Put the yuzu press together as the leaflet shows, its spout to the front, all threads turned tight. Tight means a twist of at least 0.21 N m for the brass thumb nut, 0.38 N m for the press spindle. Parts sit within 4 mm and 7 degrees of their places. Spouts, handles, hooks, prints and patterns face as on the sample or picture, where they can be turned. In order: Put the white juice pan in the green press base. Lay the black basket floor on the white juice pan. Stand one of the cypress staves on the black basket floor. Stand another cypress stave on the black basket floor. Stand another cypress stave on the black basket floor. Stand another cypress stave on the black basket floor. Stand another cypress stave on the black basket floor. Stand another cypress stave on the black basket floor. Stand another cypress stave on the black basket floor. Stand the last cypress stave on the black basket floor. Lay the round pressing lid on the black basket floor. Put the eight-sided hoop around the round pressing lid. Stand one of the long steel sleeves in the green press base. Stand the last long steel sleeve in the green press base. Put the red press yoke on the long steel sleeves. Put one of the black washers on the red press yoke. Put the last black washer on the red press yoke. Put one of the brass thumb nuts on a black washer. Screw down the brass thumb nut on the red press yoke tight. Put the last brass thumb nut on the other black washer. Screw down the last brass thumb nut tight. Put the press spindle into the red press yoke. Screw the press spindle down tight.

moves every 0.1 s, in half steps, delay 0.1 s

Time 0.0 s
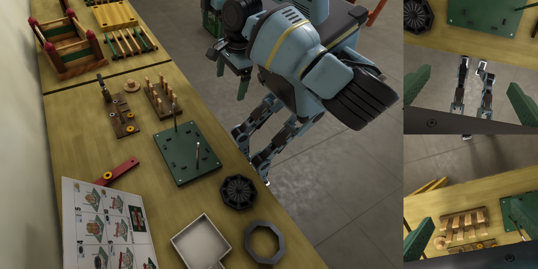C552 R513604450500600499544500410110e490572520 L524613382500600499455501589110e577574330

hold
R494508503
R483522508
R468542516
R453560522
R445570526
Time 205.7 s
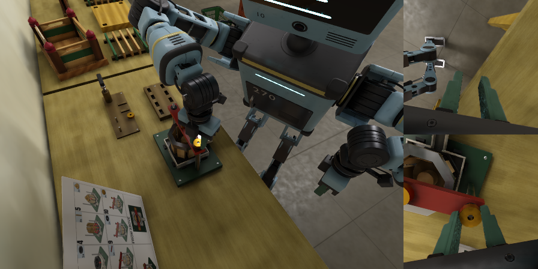C552 R500643351500600499573500432028e464573417 L590651317501600500431500427024e665594299

R501500501500594500500e500500500
R503500500500594500500
R503500500500592500500e496508498
R503500500500592500500
R503500500499584499512
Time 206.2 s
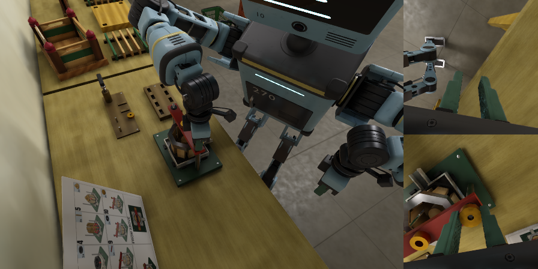C552 R500643351500600499505499400028e464573417 L590651317501600500431500427024e665594299

R503502500499540499500
R500500500500486500500
R499500499500438500500
R499500499500410500500e490518498
R500500500500398500500
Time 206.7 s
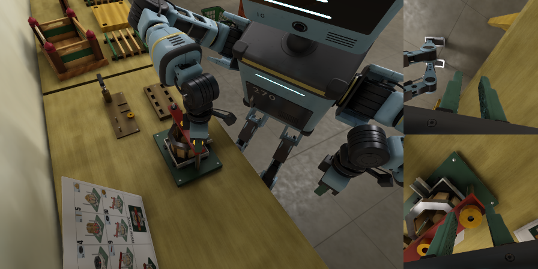C552 R501643351500600499507499400040e463575417 L590651317501600500431500427024e665594299

R500500500500394500500
R500500500500394500500e490524495
R500500500500394500500
R500500500500394500500e493520496
R500502500500394500500
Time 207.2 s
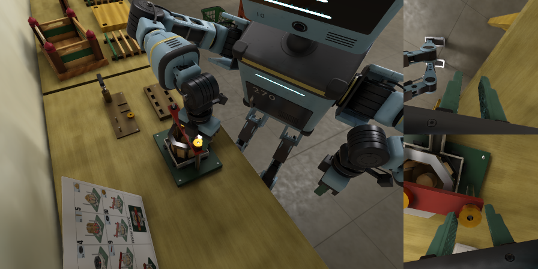C552 R501643351500600499591499458040e460582416 L590651317501600500431500427024e665594299

R500500500500394500500
R500500500500394500500e496516496
R500500500500394500500
R500500500499396501500
R500500500500396500500e496518496
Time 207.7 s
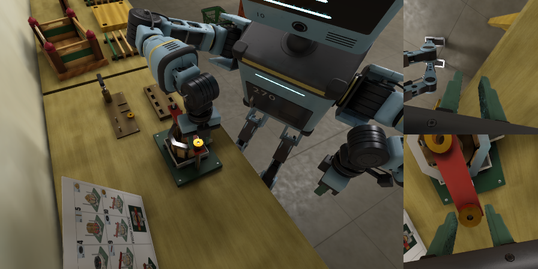C552 R501643351500600499590500544040e458586416 L590651317501600500431500427024e665594299

R500500500500394500500
R500500500500394500500e496514498
R500500500500394500500
R500500500500394500500
R500500500500394500500e497514497
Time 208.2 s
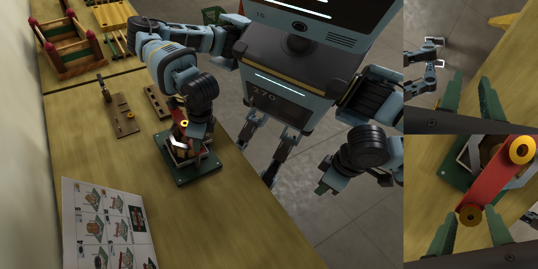C552 R501643351500600499504501600040e457592415 L590651317500600500431500427024e665594299

R499500499499396501500
R500500500499396501500
R501502501500394500500e500514494
R500500500500394500500
R500500500500394500500e500512494
